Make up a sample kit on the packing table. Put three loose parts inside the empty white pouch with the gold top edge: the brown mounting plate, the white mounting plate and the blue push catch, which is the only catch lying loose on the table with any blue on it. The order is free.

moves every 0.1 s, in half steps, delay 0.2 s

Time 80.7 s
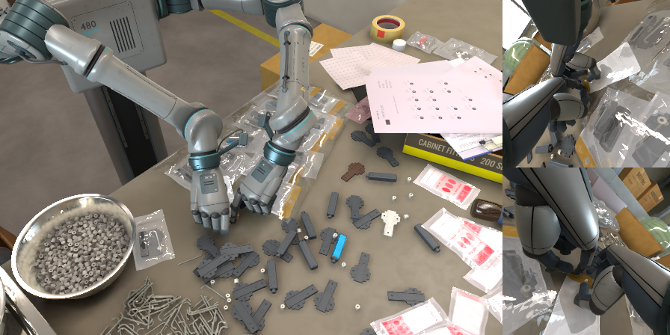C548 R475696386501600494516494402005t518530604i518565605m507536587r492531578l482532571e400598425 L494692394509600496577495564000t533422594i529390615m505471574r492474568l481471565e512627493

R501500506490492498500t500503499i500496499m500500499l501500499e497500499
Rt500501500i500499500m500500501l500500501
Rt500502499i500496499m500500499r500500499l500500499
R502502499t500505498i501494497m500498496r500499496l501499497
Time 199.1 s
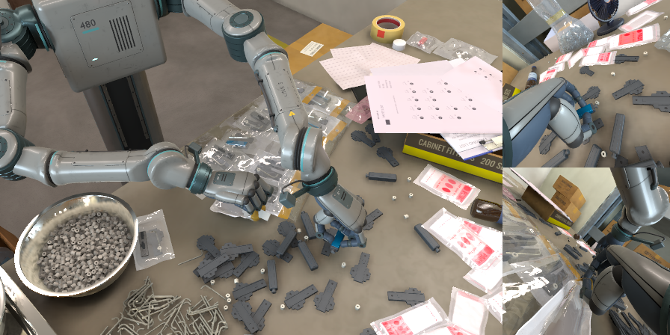C548 R497689393548588492586452485000t516540604i520550602m507532570r492529564l483531556e367659407 L532686366488599490409493540000t518465604i518439604m507467570r492471564l483469557e491631466

R494490501500498496500
R486478504499494489500
R478468506499492483500
R475462507497488479500
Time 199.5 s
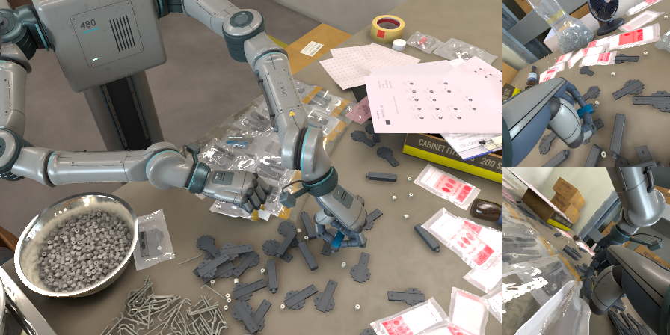C548 R496688393550586492585449486000t516540604i520550602m507532570r492529564l483531556e366659407 L532686366488599490409493540000t518465604i518439604m507467570r492471564l483469557e491631466

R473462508497486479500e458484491
R471464509497486479500
R472470511499488483500
R477472513500488485500
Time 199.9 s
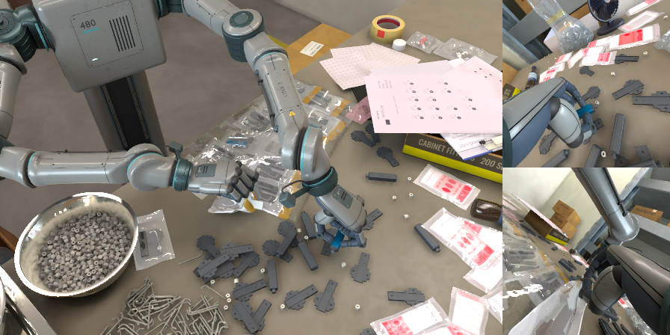C548 R491680395563578496578437495000t516540604i520550602m507532570r492529564l483531556e358657405 L532686366488599490409493540000t518465604i518439604m507467570r492471564l483469557e491631466

R476476511501488484500
R467474504501488484500
R460472505501486484500
R461474511501484484500
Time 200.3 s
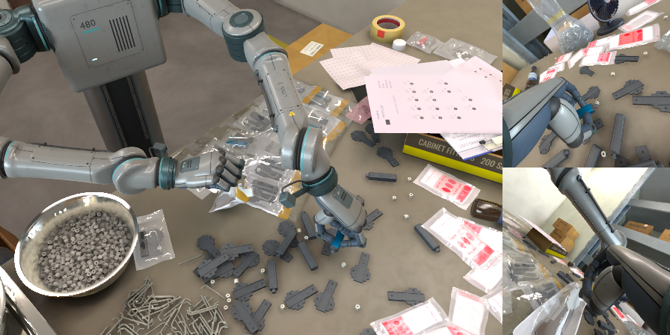C548 R486673397572569501569428501000t516540604i520550602m507532570r492529564l483531556e352641400 L532686366488599490409493540000t518465604i518439604m507467570r492471564l483469557e491631466

R465474510501484484500
R477476506502486486500
R487480501502488490500
R494488501
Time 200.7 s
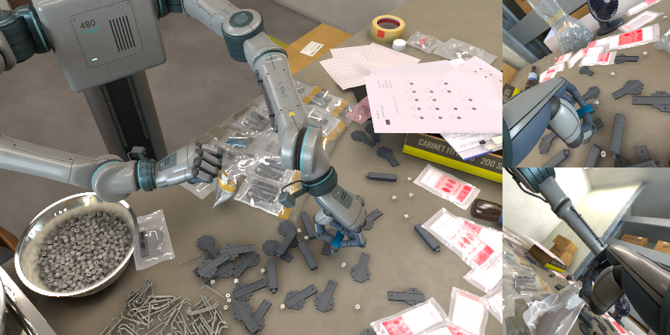C548 R478667399579560509560420507000t516540604i520550602m507532570r492529564l483531556e347628400 L532686366488599490409493540000t518465604i518439604m507467570r492471564l483469557e490631466

hold
hold
hold
hold
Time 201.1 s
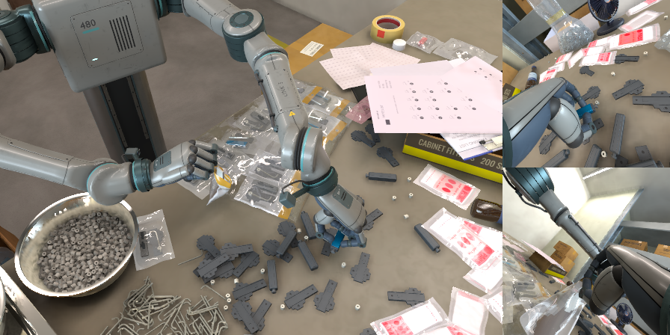C548 R477665399581557513557418509000t516540604i520550602m507532570r492529564l483531556e347626400 L532686366488599490409493540000t518465604i518439604m507467570r492471564l483469557e491631466

hold
hold
hold
hold
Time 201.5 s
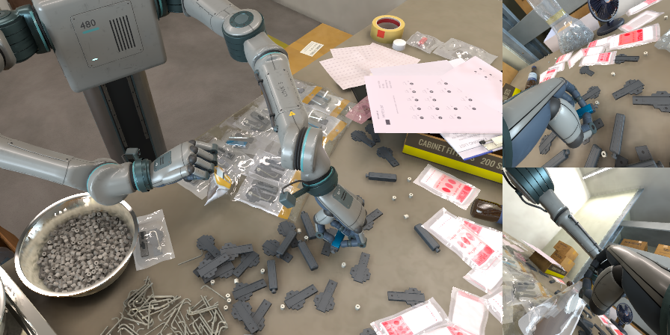C548 R477665399581557513557418509000t516540604i520550602m507532570r492529564l483531556e347626400 L532686366488599490409493540000t518465604i518439604m507467570r492471564l483469557e491631466

hold
hold
hold
hold
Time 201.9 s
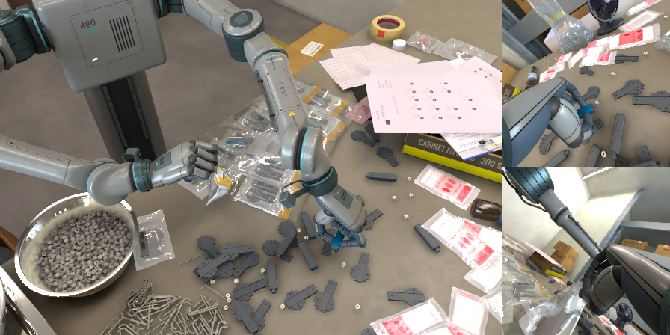C548 R477665399581557513557418509000t516540604i520550602m507532570r492529564l483531556e347626400 L532686366488599490409493540000t518465604i518439604m507467570r492471564l483469557e491631466

hold
hold
hold
hold
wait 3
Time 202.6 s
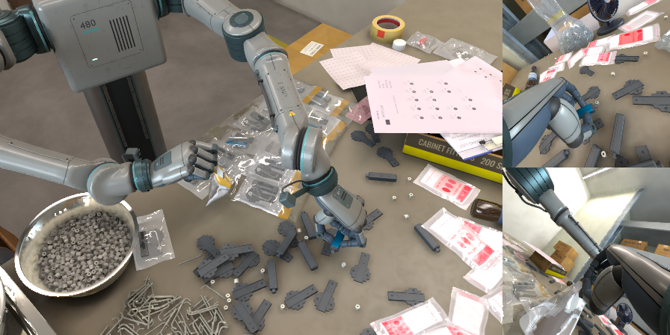C548 R477665399581557513557418509000t516540604i520550602m507532570r492529564l483531556e347626400 L532686366488599490409493540000t518465604i518439604m507467570r492471564l483469557e491631466

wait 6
R501494497500500496500 L498496501
R501486497500502491500 L497490503
R501480497501504488500 L496478506499500503500
R500474500502504486500 L496468511494498507500
R500472500501504484500 L496458515488496512500
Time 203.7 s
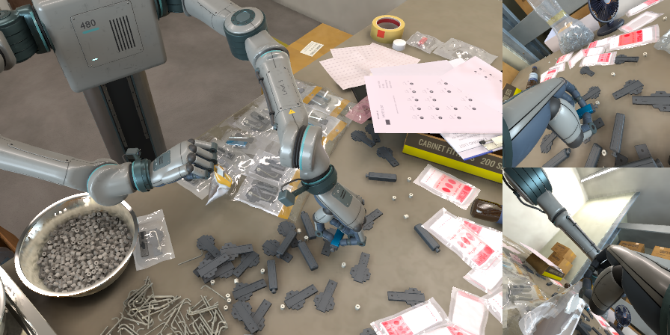C548 R477663398583554512553416508000t516540604i520550602m507532570r492529564l483531556e346627400 L532685367488599490409493540000t518465604i518439604m507467570r492471564l483469557e491630467

R502470499502506481500 L495450518484494518500
R504470498502506481500 L494444520476494524500e552484562
R503472497501504484500 L490444522470492531500e554490570
R502478499501502488500 L486446526469490534500e549498574
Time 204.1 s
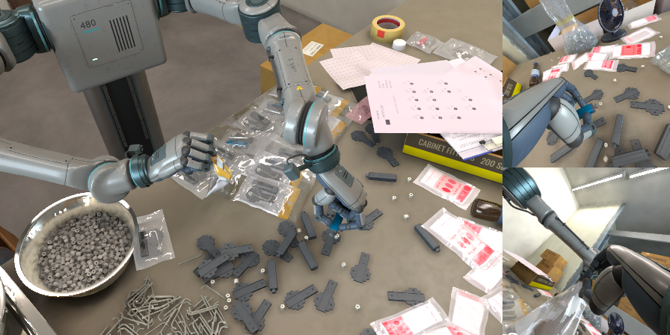C548 R478656398590543510543410505000t516540604i520550602m507532570r492529564l483531556e345631400 L530675370478595480408487538000t518465604i518439604m507467570r492471564l483469557e499625474

R502484499501502493500 L479446527467492535500
L475450527467492535500
L470454527467490535500
R500500500 L467458528467490535500
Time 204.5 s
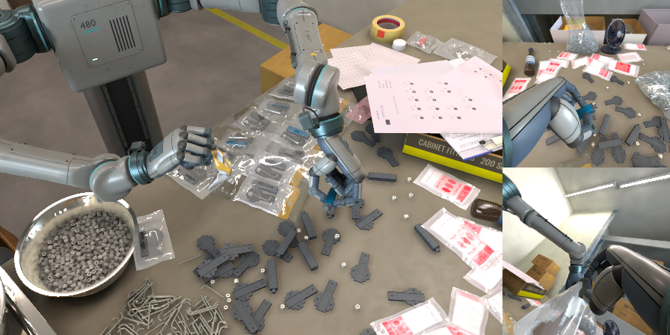C548 R478651398593536508536407503000t516540604i520550602m507532570r492529564l483531556e344633400 L526662374459580456411474537000t517465604i518439604m507467570r492471564l483469557e510624490

L462460528467492535500
L461462529467492535500
L460464527467492535500e513520562
L460464527467492535500
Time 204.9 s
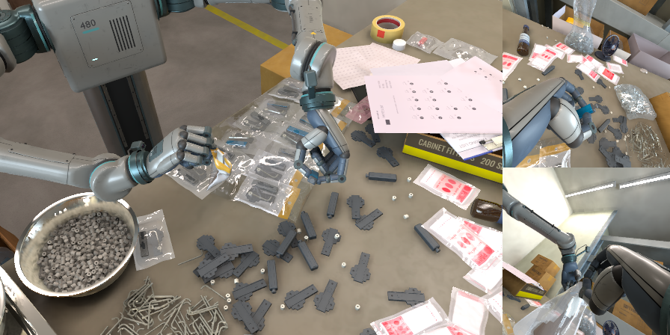C548 R478651398593536508536407503000t516540604i520550602m507532570r492529564l483531556e345633400 L518652380445554436416461538000t517465604i518439604m507467570r492471564l483469557e516625506

L462464526467492535500
L459464525467490535500
L454468523467490535500
L448474521468492532500
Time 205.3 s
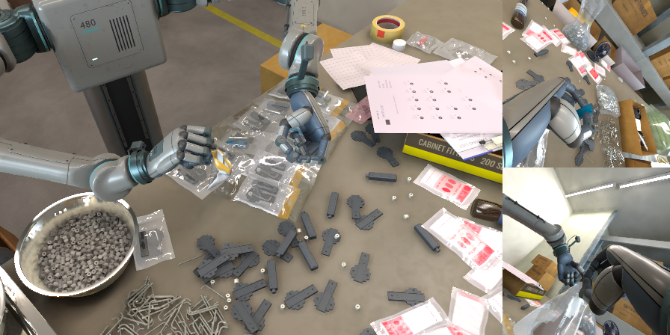C548 R478651398593536508536407503000t516540604i520550602m507532570r492529564l483531556e345633400 L507641386441517421427449545000t517465604i518439604m507467570r492471564l483469557e518628522

L445480519470492531500
L455490512478494523500
L465496505485498516500e498536505
L470500503491500509500e496550495
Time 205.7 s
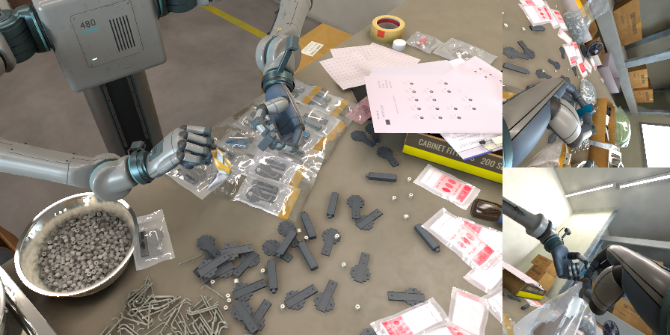C548 R478651398593536508536407503000t516540604i520550602m507532570r492529564l483531556e345633400 L497636390445487418436444552000t517465604i518439604m507467570r492471564l483469557e518632528

L472500502493498508500e491570495
L470500503491498509500e486580493
L470502503493498508500e483574492
L475502503495498504500e485556491
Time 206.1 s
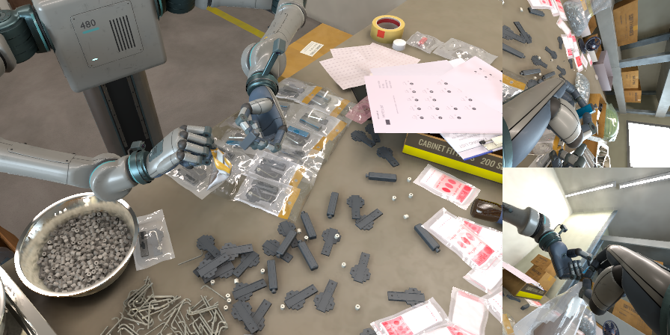C548 R478651398593536508536407503000t516540604i520550602m507532570r492529564l483531556e344633400 L491635391446479418439443555000t517465604i518439604m507467570r492471564l483469557e517642528

L483500501e491532495
L490500502
hold
L500500500
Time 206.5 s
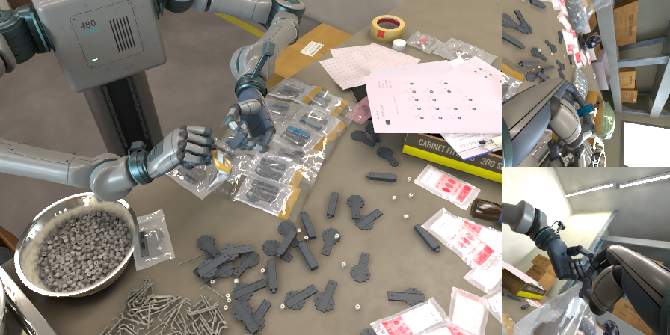C548 R478651398593536508536407503000t516540604i520550602m507532570r492529564l483531556e345633400 L486635392448476418440443556000t517465604i518439604m507467570r492471564l483469557e514654526

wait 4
L498498501
hold
hold
L499500498
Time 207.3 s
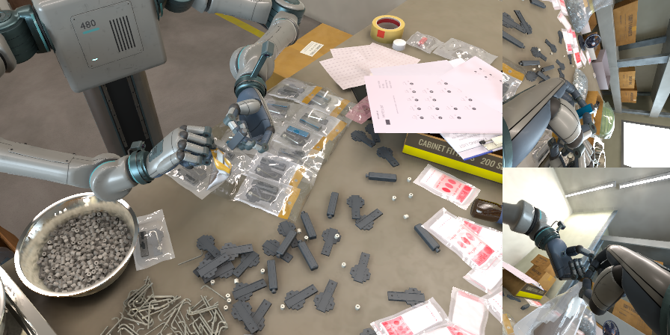C548 R478651398593536508536407503000t516540604i520550602m507532570r492529564l483531556e344633400 L486635392448475418440443556000t517465604i518439604m507467570r492471564l483469557e514654526

L492502497500504500500
L485504496503508501500
L480504496503512501500
L478506495503514501500
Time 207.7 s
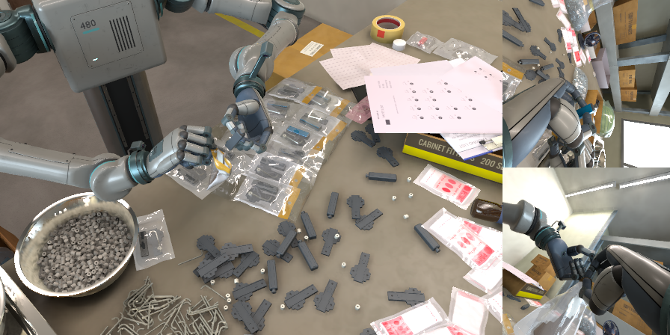C548 R478651398593536508536407503000t516540604i520550602m507532570r492529564l483531556e344633400 L485635391446476419441443557000t517465604i518439604m507467570r492471564l483469557e514654526

L479506497502512499500
L481506498502510499500
L488510499
L495514498500502500500
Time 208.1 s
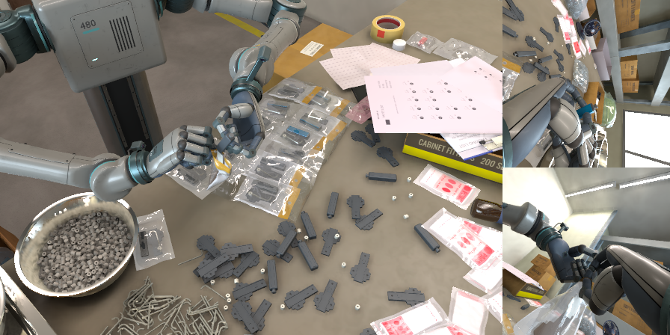C548 R478651398593536508536407503000t516540604i520550602m507532570r492529564l483531556e344633400 L480637391439477424446442561000t517465604i518439604m507467570r492471564l483469557e515652524

L497518499
Rt503514491 L497520499
L496522502
L496520502t498490492i502510496
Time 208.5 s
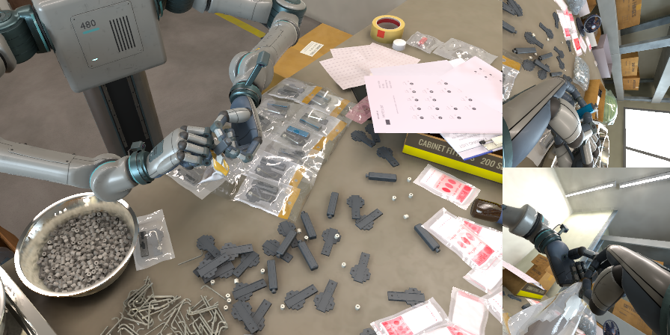C548 R478652398593536508536407503000t516539604i520550602m507532570r492529564l483531556e344633400 L479639390438477425447442562000t519465604i518439604m507467570r492471564l483469557e515652524

Ri502490492 L496516502
hold
hold
hold
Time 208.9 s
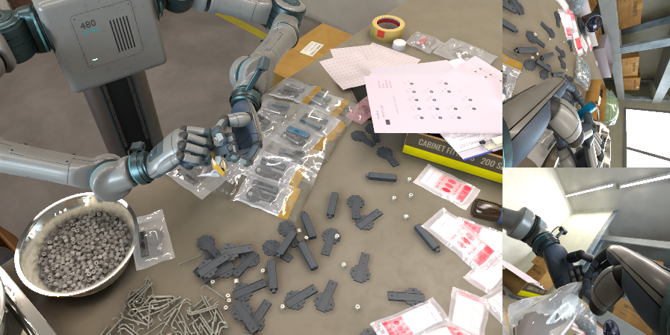C548 R478652398593536508536407503000t517539604i521549601m507532570r492529564l483531556e344633400 L479641390438477425447442562000t519465603i519438606m507467570r492471564l483469557e515653524

hold
hold
hold
Lt499491495i502514491
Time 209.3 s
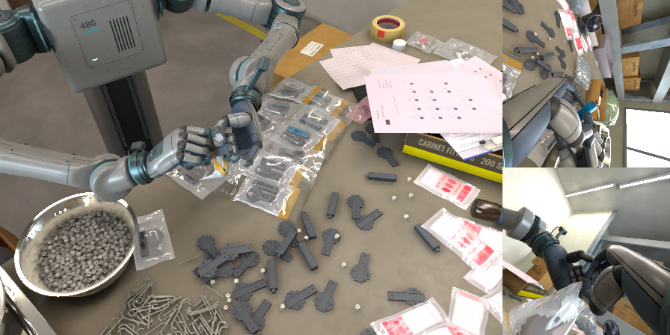C548 R478652398593536508536407503000t517539604i520549601m507532570r492529564l483531556e344633400 L479642390438477425447442562000t519465603i519438606m507467570r492471564l483469557e515653524

hold
hold
hold
hold
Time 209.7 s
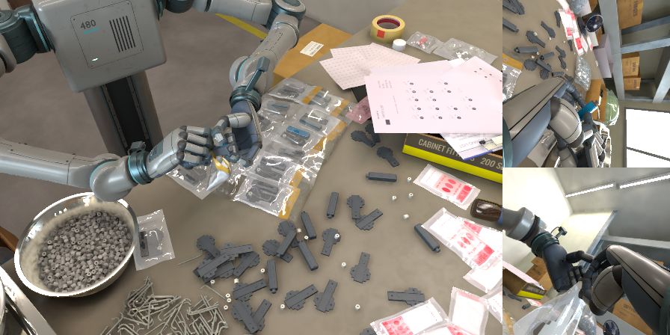C548 R478652398593536508536407503000t517539604i520549601m507532570r492529564l483531556e344633400 L479642390438477425447442562000t519465604i518439605m507467570r492471564l483469557e515653524

hold
hold
hold
hold
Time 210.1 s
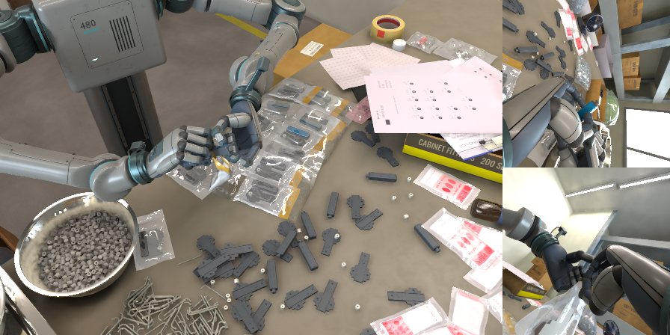C548 R478652398593536508536407503000t517539604i520549601m507532570r492529564l483531556e344633400 L479642390438477425447442562000t519465604i518439605m507467570r492471564l483469557e515653524

hold
hold
L498500501
L499496498
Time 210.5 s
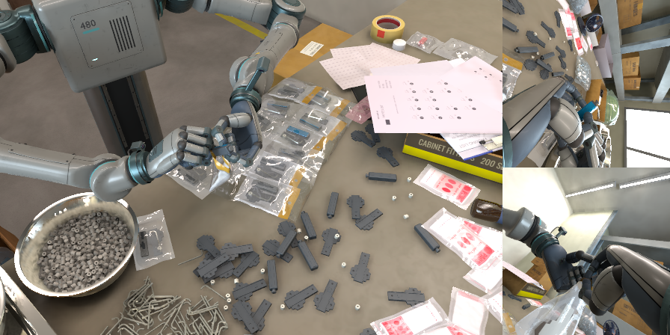C548 R478652398593536508536407503000t517539604i520549601m507532570r492529564l483531556e344633400 L479642390438477425447442562000t520465604i519439605m507467570r492471564l483469557e515653524

L505494496
L507494492
Rt503513493i502492493 L509496491
Rt502509495i501495495m500500499 L507498492
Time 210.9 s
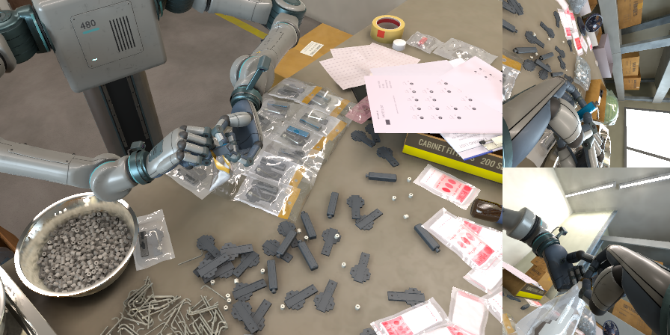C548 R478651398593536508536407503000t516539604i520549602m507532570r492529564l483531556e344633400 L480641389438477425447441562000t518465604i519439605m507467570r492471564l483469557e515652524

Rt502508496i501496496
L502500499
hold
hold
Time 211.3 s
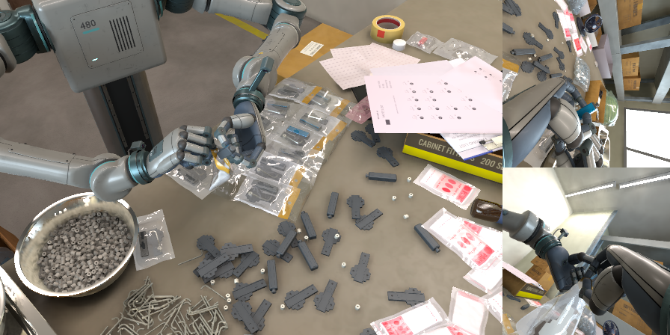C548 R478651398593536508536407503000t516540604i520550602m507532569r492529564l483531556e344633400 L481640388438477425447441562000t517465603i519439605m507467570r492471564l483469557e515652522

hold
L505498502500498500500
R500502500 L512496503501496502500
R500508500500498504500 L523492507501494502500
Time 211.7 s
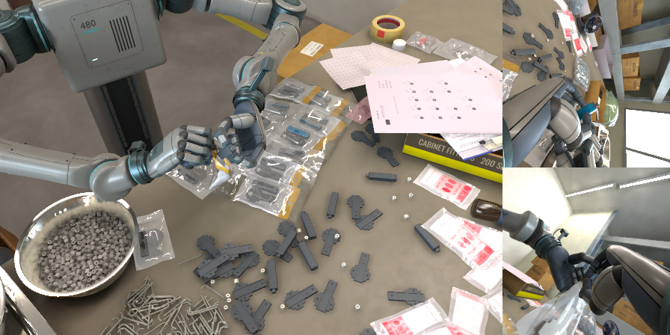C548 R478651398593536508536407503000t516540604i520551602m507532569r492529564l483531556e344633400 L481640388438477425447441561000t517465603i519439605m507467570r492471564l483469557e515652523

R500518500500496509500 L531490510503492501500
R499526503499496512500 L535498510503490501500
R499532503498494514500 L535510510503490501500
R498532501497492517500 L534520511502490499500
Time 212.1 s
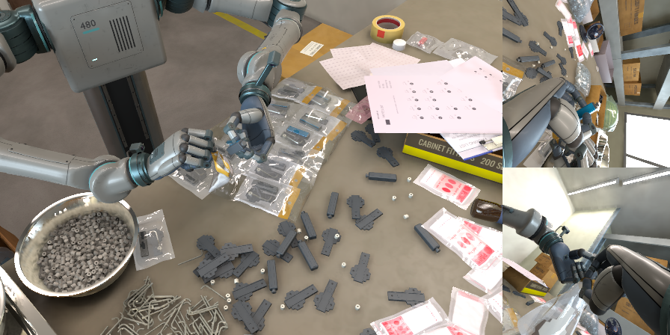C548 R478654398591540510540408504000t516540604i520551602m507532569r492529564l483531556e345632400 L487639390442477422445440558000t517465603i519439605m507467570r492471564l483469557e515651525

R500534500497494517500 L531526510502490499500
R503534501498494514500 L524532509503488501500
R505532502500494513500 L519538509503488501500
R509530505499494512500 L512540508503490501500e487532510
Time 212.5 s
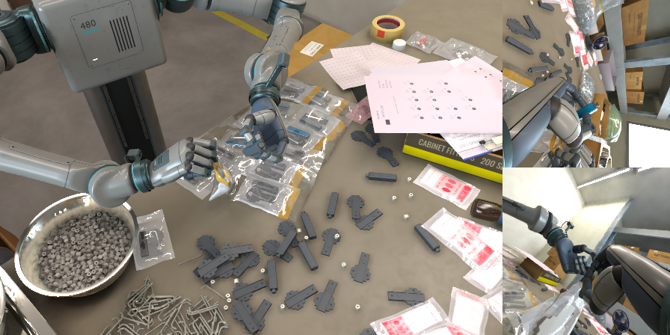C548 R478662398585551513550414508000t516540604i520551602m507532569r492529564l483531556e347628400 L494644392448479417441439553000t517465603i519439605m507467570r492471564l483469557e515651529

R513528505498496510500 L505540506501490502500e481546507
R519526507498496505500 L503542507501490502500e478550506
R522524505 L503536507503492501500e478544506
R520520506501498502500 L503528503
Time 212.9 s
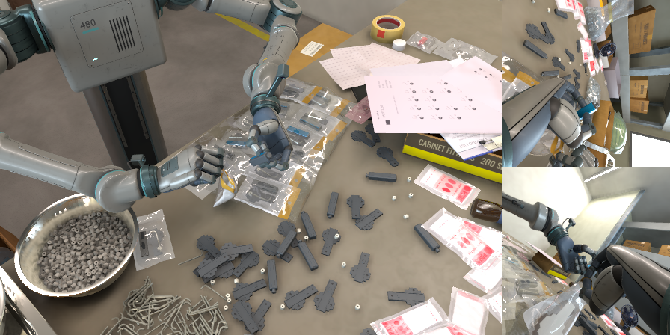C548 R480669399581557516556418511000t516540604i520551602m507532569r492529564l483531556e351626400 L497652393456479413437438547000t517465603i519439605m507467570r492471564l483469557e513657531

R516514506 L503516501500498500500
R508508503 L501508502
hold
R500500500
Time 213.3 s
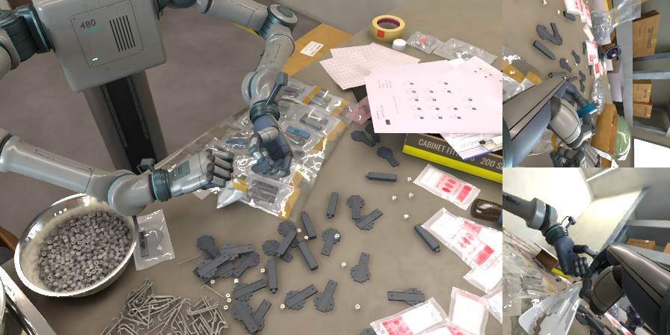C548 R484673401580558517557418512000t516540604i520551602m507532569r492529564l483531556e357628400 L498658394458480411436437544000t517465603i519439605m507467570r492471564l483469557e509664532

hold
hold
R504500500500506500500 L504500500
R509502500500512500500 L509502500
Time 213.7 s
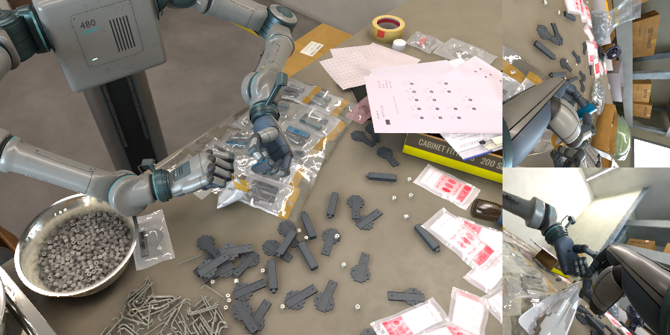C548 R484673401580558517556418512000t516540604i520551602m507532569r492529564l483531556e357628400 L498658394458480411436437544000t517465603i519439605m507467570r492471564l483469557e509664532

R513504500499518503500e485536500 L513502499
R516504501499522503500 L517504499
R518504501499524503500 L519504498
R517504499499524503500 L519502498
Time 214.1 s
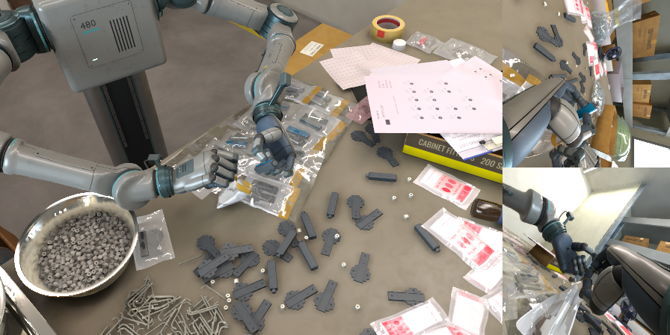C548 R486673400580559509558419506000t516540604i520551602m507532569r492529564l483531556e355632400 L500658394458480411436437544000t517465603i519439605m507467570r492471564l483469557e510663532

R513504500501518502500i501494496 L515502500
R509504500501512502500e500538509 L511504499
Re502520505 L506502499
hold
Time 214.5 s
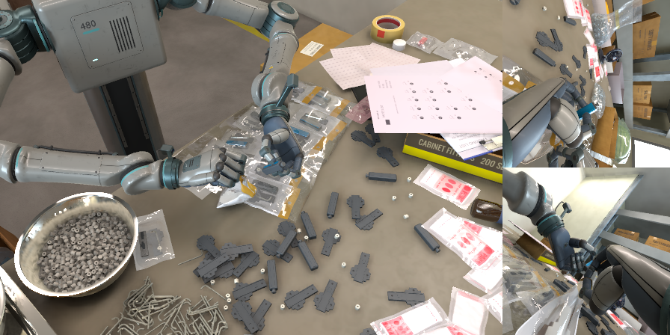C548 R490674400580560497560420497000t516540604i521551602m507532569r492529564l483531556e353646401 L503659393458480411436437544000t517465603i519439605m507467570r492471564l483469557e511662533

hold
hold
R496496500 L502500499
R491492500 L504498500
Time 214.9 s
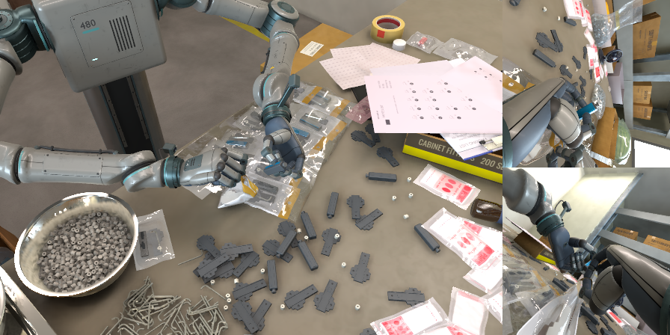C548 R490674400580560496560420497000t516540604i521551602m507532569r492529564l483531556e353648402 L504659393458480411436437544000t517465603i519439605m507467570r492471564l483469557e511661533

R481486498 L508494498499504494500
R472480495 L514492498499510487500
R465478496499500503500 L522488499500516480500
R465480496500500504500 L524486500499520474500
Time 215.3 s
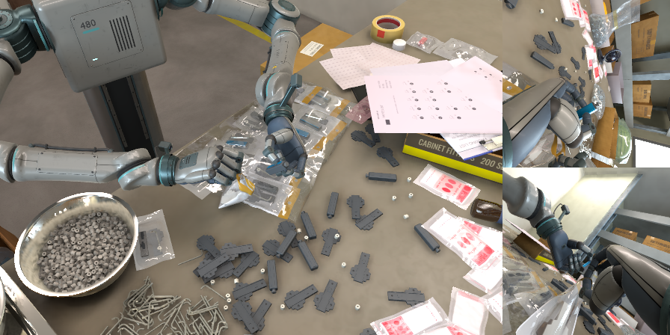C548 R487672400580560496560420497000t516540604i521551602m507532569r492529564l483531556e351647402 L505658393456481412435439546000t517465603i519439605m507467570r492471564l483469557e511660532

R474486496 L522488501498518477500
R484492499 L520492500499512483500
R489496501 L515496500500510487500
R490496498501502502500 L511496499500510487500e504482498
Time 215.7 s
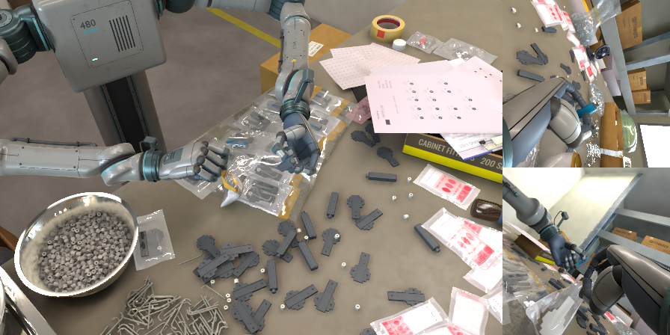C548 R481668399578562496562421497000t516540604i521551602m507532569r492529564l483531556e344642401 L509656393442488419433451555000t517465603i519439605m507467570r492471564l483469557e516647532

R490496498 L511494499500510487500e500500496
R488496499 L510494498499510487500
R488496499 L508496498499510487500
R486496498499500503500 L510496498499514483500
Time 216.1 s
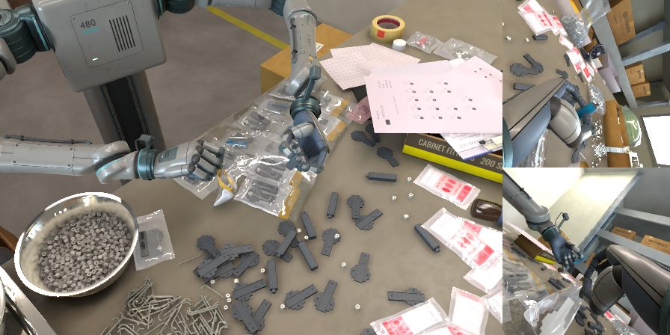C548 R478668399578563495562422496000t516540604i521551602m507532569r492529564l483531556e342640401 L512655393436494423432457560000t517465603i519439605m507467570r492471564l483469557e517642531

R476494496500502504500 L523494494499524470500
R468494493501502506500 L530496489498534457500e498522457
R469502490502504508500 L527506483495538452500e499508445
R478508490502504508500 L519516480495538452500e498502437
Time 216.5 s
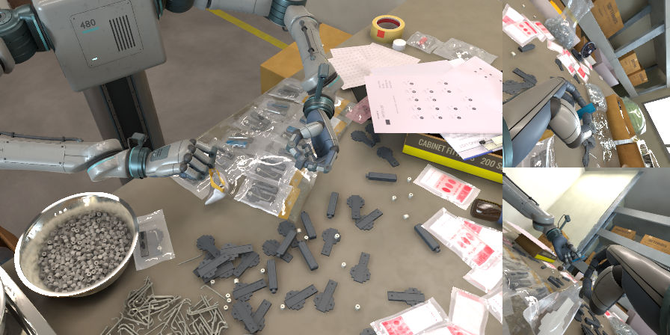C548 R473666398576565495565424495000t516540604i521551602m507532569r492529564l483531556e336637402 L516655392424510436436474572000t517465603i519439605m507467570r492471564l483469557e516649525

R490510492502504508500 L511524480497538451500e496496434
R502516490501504511500 L502528481497538451500e492496435
R515520489501504511500 L496528482497536451500e491494436
R524522489500504509500 L493528484497536451500
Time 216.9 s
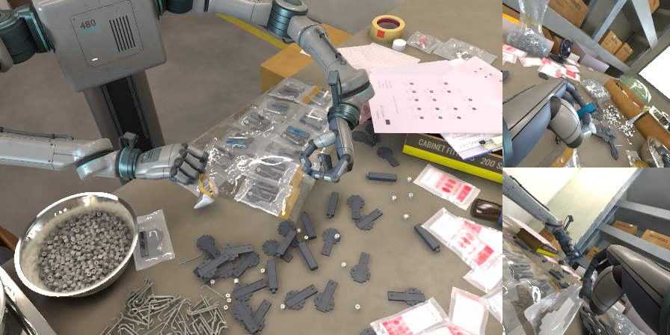C548 R470669396572569493568427493000t516540604i521551602m507532569r492529564l483531556e335632402 L518659389417534455451495587000t517465603i519439605m507467570r492471564l483469557e515649515

R531522490502506508500 L489528485497538451500
R536522492502506508500 L485530487498538453500
R538524491502506508500 L482528489498538453500
R535526490500506509500m500500501 L481526491497536451500
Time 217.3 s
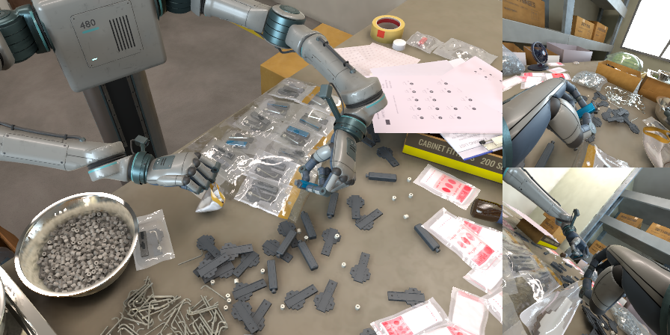C548 R475673394567574491573432490000t516540604i521551602m507532569r492529564l483531556e343626401 L517667386426563477478511597000t517465603i519439605m507467570r492471564l483469557e513647501

R532526492500508509500 L479526492495536452500
R529528491502508508500 L477526493496536453500
R528530489502510508500t502508496 L473528495498534457500e489498476
R523534487502510510500t502507496 L474526496498530461500e493504484
